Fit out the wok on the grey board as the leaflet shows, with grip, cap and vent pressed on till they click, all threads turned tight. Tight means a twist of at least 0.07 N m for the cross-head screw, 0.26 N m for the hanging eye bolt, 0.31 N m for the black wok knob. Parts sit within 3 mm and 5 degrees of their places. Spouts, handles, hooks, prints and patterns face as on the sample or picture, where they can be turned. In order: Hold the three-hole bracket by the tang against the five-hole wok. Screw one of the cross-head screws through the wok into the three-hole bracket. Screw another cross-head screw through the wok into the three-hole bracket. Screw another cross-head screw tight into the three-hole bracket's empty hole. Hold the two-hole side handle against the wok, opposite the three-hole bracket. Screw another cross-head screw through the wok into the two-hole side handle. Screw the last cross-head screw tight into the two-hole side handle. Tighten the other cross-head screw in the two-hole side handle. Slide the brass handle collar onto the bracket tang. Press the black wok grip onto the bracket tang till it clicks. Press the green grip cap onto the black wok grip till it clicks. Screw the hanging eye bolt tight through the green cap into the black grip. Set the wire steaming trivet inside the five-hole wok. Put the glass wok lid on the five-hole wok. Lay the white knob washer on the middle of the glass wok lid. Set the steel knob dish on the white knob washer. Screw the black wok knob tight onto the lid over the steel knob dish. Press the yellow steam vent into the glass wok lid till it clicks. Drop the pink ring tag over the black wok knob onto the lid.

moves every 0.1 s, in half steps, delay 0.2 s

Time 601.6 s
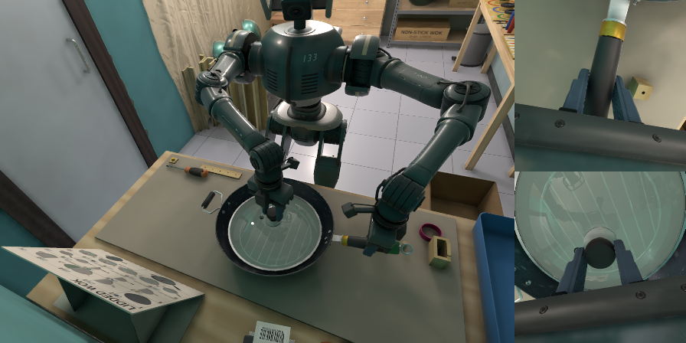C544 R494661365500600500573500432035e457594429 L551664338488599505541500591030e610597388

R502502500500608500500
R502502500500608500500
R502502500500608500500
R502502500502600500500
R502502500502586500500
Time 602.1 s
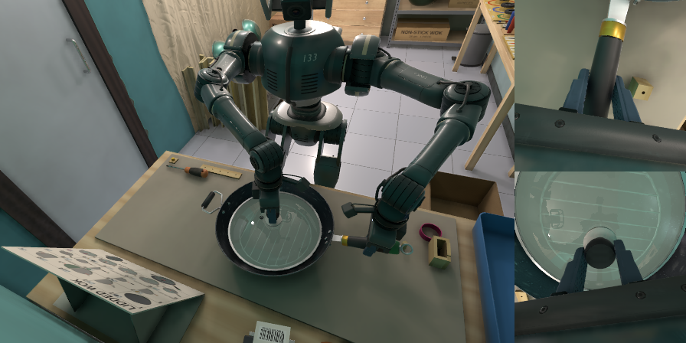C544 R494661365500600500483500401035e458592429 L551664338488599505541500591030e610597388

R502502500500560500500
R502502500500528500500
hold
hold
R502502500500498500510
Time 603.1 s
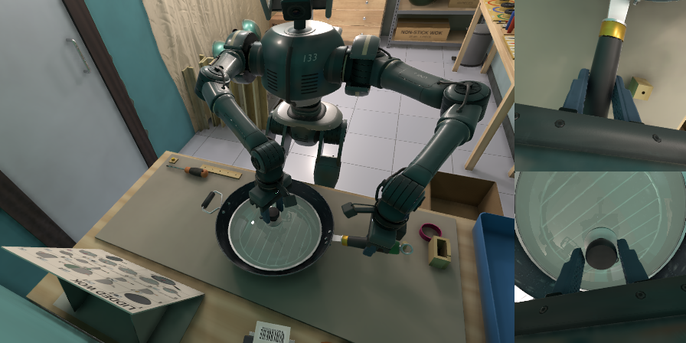C544 R494661365500600500428500431043e459590429 L551664338488599505541500591030e610597388

R500500500500440500500
R500500500500414500500
R500500500500400500500
R500498500500392500500
R498500500500390500500
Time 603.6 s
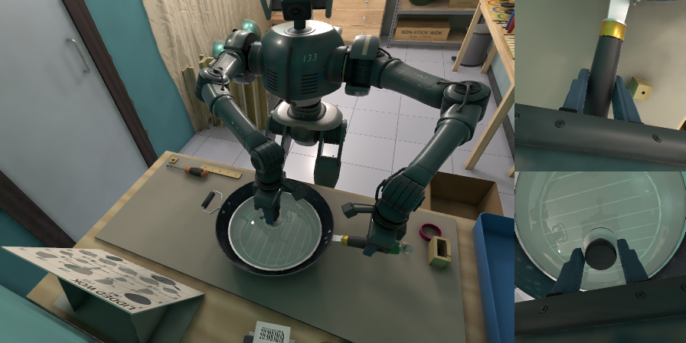C544 R494661365500600500468500405043e458592429 L551664338488599505541500591030e610597388

R500500500500390500500
R500500500500390500500
R502500500500390500500
R500500500500390500500
R500500500500390500500e500500500
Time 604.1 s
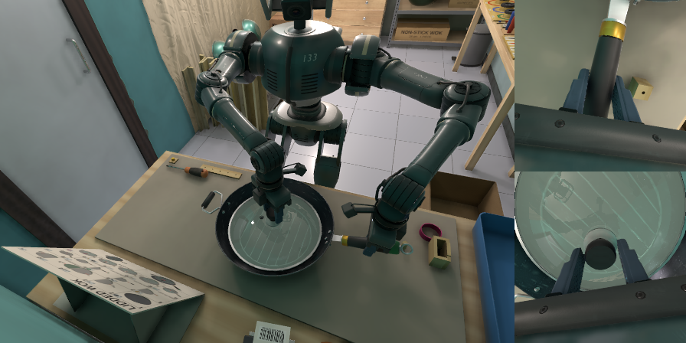C544 R494661365500600500563500422043e457594429 L551664338488599505541500591030e610597388

R498500500500390500500
R500500500500390500500
R500500500500390500500
R500500500500390500500
R500500500500390500500
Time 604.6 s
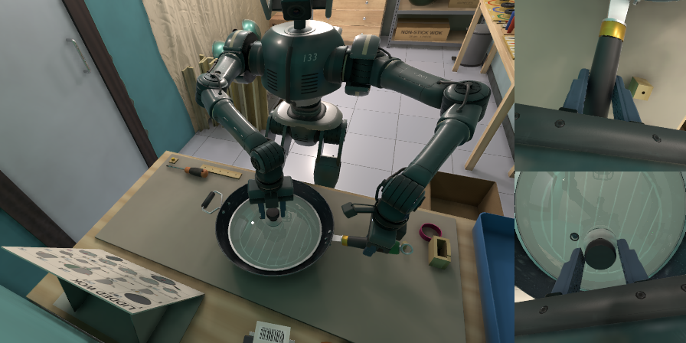C544 R494661365500600500599500512043e457595429 L551664338488599505541500591030e610597388

R500500500500390498500
R500500500500390498500
R500500500500390500500
R500500500500390500500
R500500500500390500500
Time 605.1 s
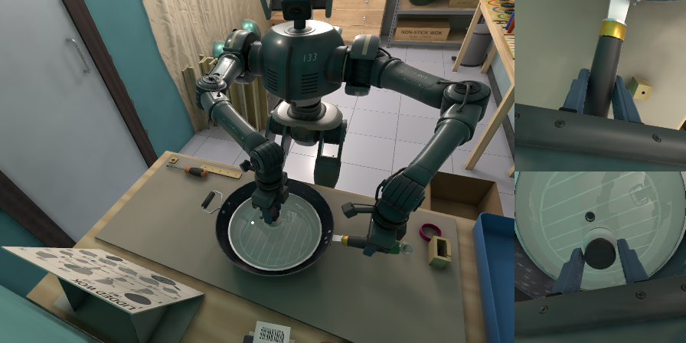C544 R494661365500600500542500591043e456597429 L551664338488599505541500591030e610597388

R498500500500390500500
R500500500500390500500
R500500500500390500500
R500500500500390500500
R500500500500390500500
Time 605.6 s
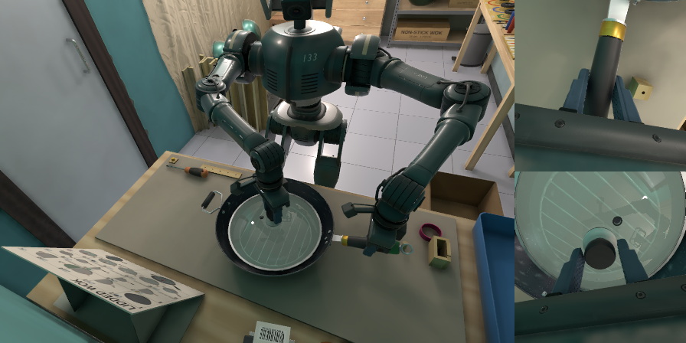C544 R494661365500600500446500584043e456598429 L551664338488599505541500591030e610597388

R500500500500390500500
R500500500500392500500
R500500500500404500500
R500500500500424500500
R500500500500456500500
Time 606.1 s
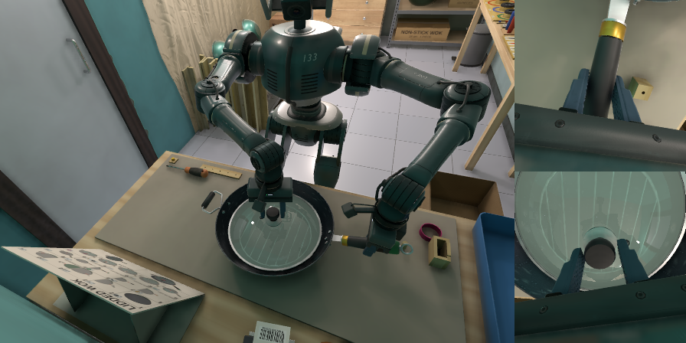C544 R494661365500600500400500501043e456600429 L551664338488599505541500591030e610597388

R500500500500484500500
hold
hold
R500500500500500500460
R500500500500500500460
R500500500500500500460
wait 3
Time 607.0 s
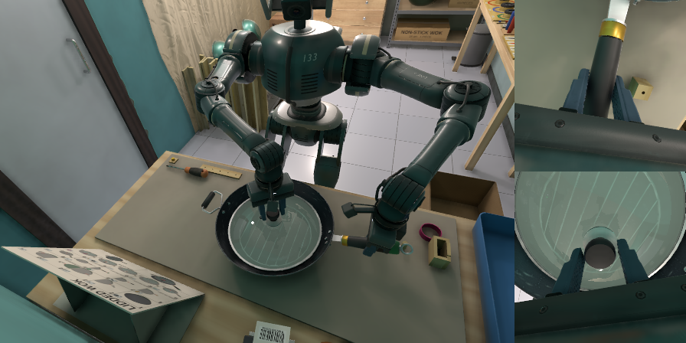C544 R494661365500600500404500473043e455600429 L551664338488599505541500591030e610597388

R500500500500500500462
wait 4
R500506500
R500512500
R500518500
R500522500500506500500
R500524500500528500500
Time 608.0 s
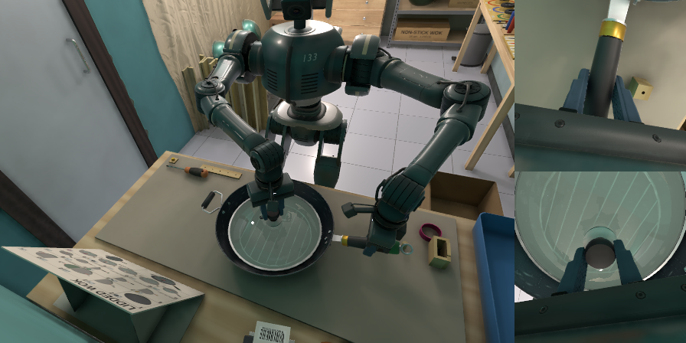C544 R494661365500600500404500473035e456600429 L551664338488599505541500591030e610597388

R500524500500556500500
R500524500500582500500
R500524500500598498500
R500524500500604498500e500502498
R500524500500606498500
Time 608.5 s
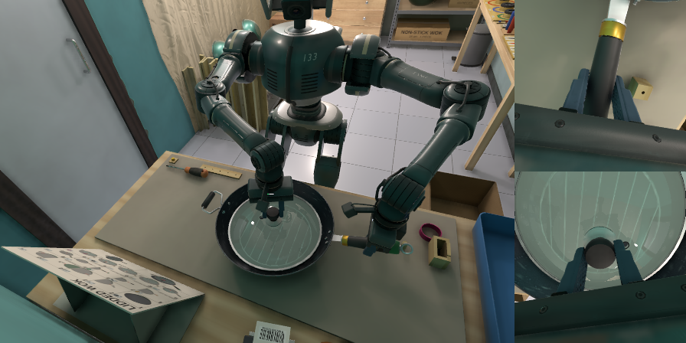C544 R494661365500600499400500509035e456600429 L552664338488599505541500591030e610597388

R498524500500606498500
R498524500500606498500
R498524500500606498500
R498524500500606498500
R498524500500608498500
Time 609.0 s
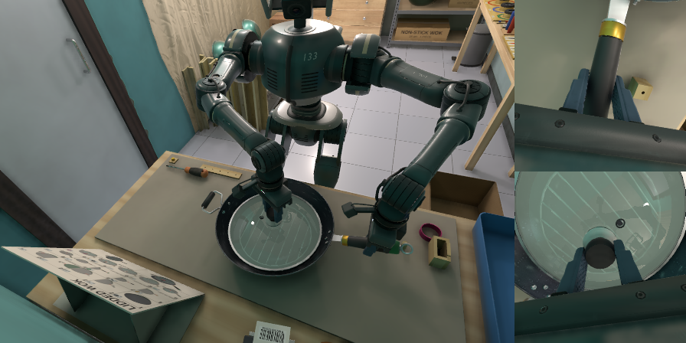C544 R494661365499600500450500587035e456598429 L552664338488599505541500591030e610597388

R498524500500608498500
R498524500500606498500
R498524500500606498500
R498524502500606500500
R498524502500606500500
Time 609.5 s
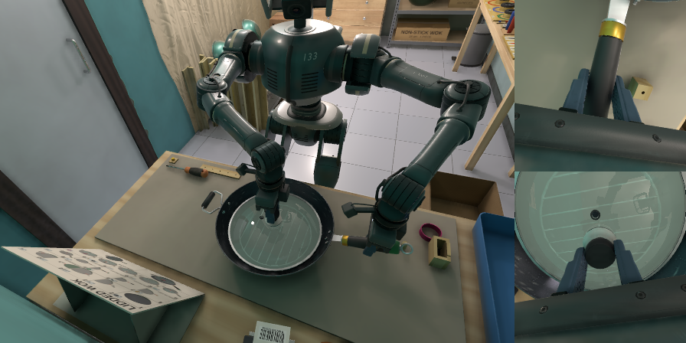C544 R494661365499600500543500590035e457598429 L552664338488599505541500591030e610597388

R498524502500606500500
R500524502500606500500e500496502
R500524502500606500500e500496502
R500524502500606500500
R500524502500606500500
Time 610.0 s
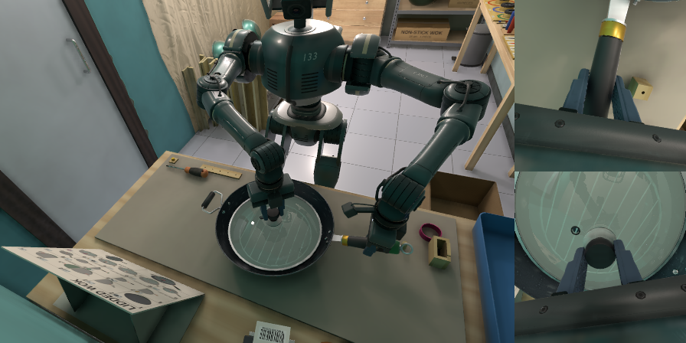C544 R494661365500600500599500517035e457596429 L552664338488599505541500591030e610597388

R500524502500604500500
R500524502500592500500
R500524502500574500500
R500524502500544500500
hold
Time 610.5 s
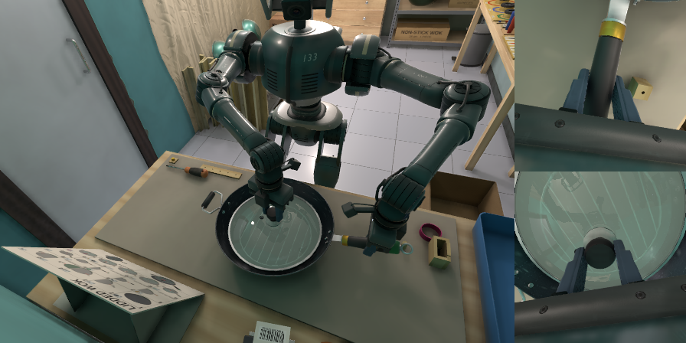C544 R494661365500600500573500431035e458594429 L552664338488599505541500591030e610597388

hold
hold
R500522500500524500500
R500522500500548500500
R502522500500568500500
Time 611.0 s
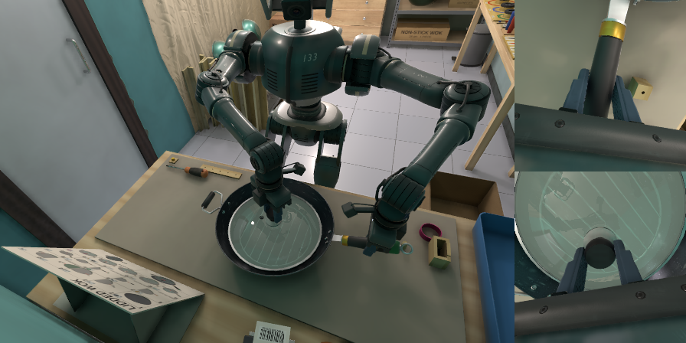C544 R494661365500600500558500419035e458594429 L552664338488599505541500591030e610597388

R502524500500578500500
R502522500500574500500
R502522500500560500500
R502522500500534500500
R502522500500512500500
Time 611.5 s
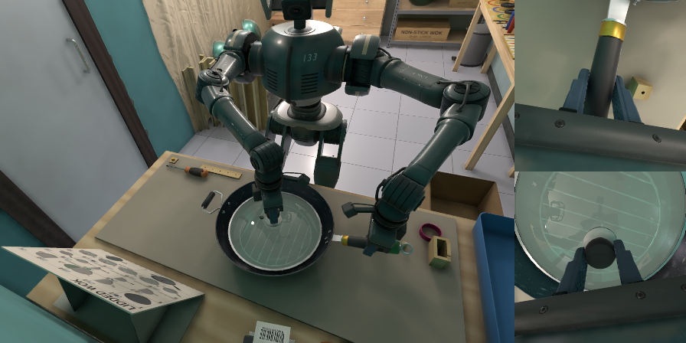C544 R494661365500600500504500400035e458593429 L552664338488599505541500591030e610597388

hold
hold
R502522500500518500500
R502522500500538500500
R502522500500554500500
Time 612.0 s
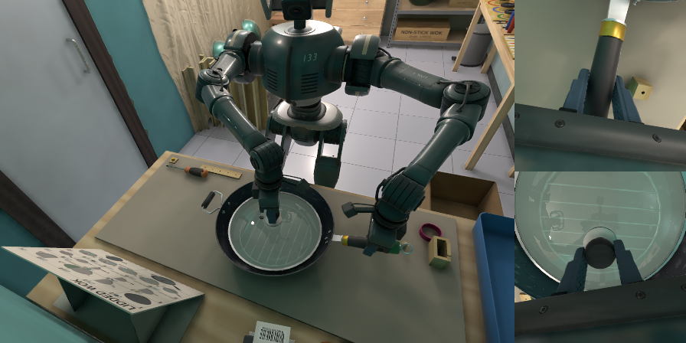C544 R494661365500600500489500401035e458593429 L552664338488599505541500591030e610597388

R502522500500562500500
R502522500500558500500
R502522500500546500500
R502522500500528500500
hold
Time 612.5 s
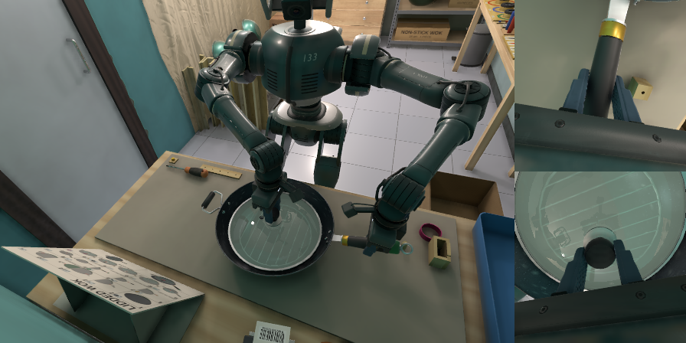C544 R494661365500600500446500416035e458592429 L552664338488599505541500591030e610597388

hold
R500518500
R502512500
R502508500
R502502500
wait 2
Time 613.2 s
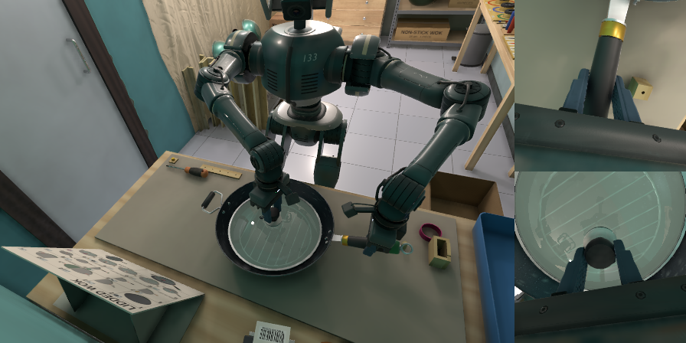C544 R494661365500600499436500423035e458591429 L552664338488599505541500591030e610597388

R502502500500500500510
R502502500500500500509
hold
R498500500
R498500500500484500500
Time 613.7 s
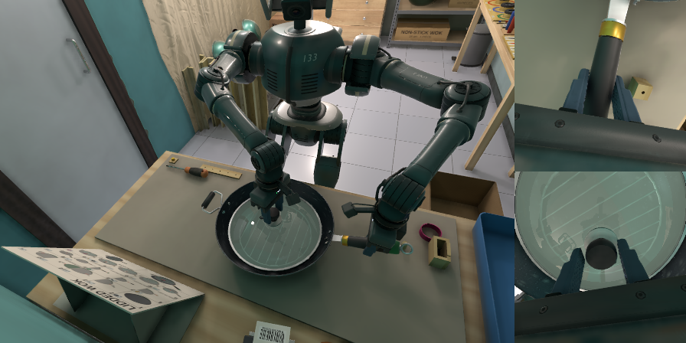C544 R494661365500600500436500423044e458591429 L552664338488599505541500591030e610597388

R498500500500456500500
R500500500500428500500
R500500500500408500500
R498500500500396500500
R500500500500392500500
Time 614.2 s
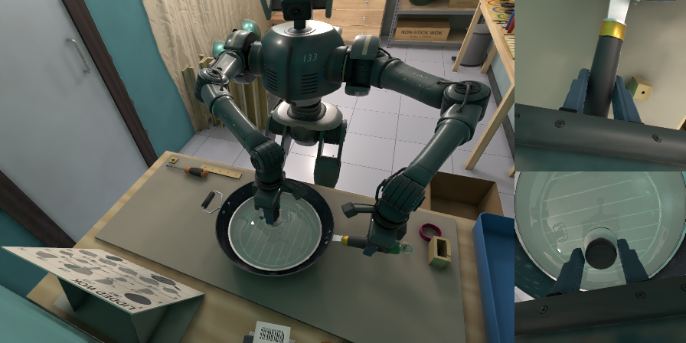C544 R494661365500600500469500405044e458592429 L551664338488599505541500591030e610597388

R500502500500392500500
R500500500500392500500
R498500498500392500500
R500500500500392500500
R500502500500392500500
